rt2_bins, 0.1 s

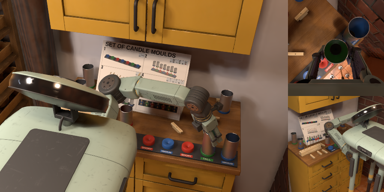R 530 -405 102, 31 -30 -90, -71 -71 0, 53. Camera -478 -339 1017, 78 16 -60, 22 -97 3

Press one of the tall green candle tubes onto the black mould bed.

0 128 128 127 128 128 128 170
